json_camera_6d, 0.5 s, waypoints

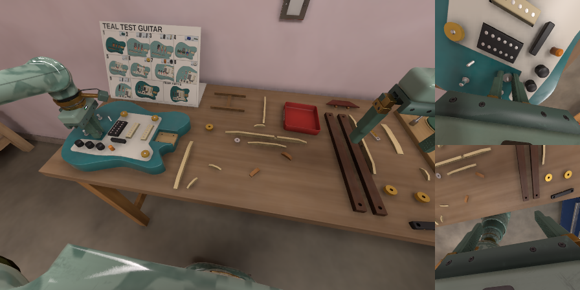R 317 -9 308, 0 62 79, 98 14 -11, 110. L -415 -45 589, 0 62 79, 4 79 -62, 19. Base. Head 10 52. Camera 1357, 0 -62 -79
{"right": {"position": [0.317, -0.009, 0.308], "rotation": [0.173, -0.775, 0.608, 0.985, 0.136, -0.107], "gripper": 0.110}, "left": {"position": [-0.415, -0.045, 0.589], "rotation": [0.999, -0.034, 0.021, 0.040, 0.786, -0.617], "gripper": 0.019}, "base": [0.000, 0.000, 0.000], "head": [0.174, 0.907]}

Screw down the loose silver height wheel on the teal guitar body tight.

{"right": {"position": [0.317, -0.009, 0.308], "rotation": [0.173, -0.776, 0.607, 0.985, 0.136, -0.107], "gripper": 0.110}, "left": {"position": [-0.419, -0.045, 0.588], "rotation": [0.462, 0.695, -0.551, -0.887, 0.361, -0.289], "gripper": 0.000}, "base": [0.000, 0.000, 0.000], "head": [0.173, 0.908]}
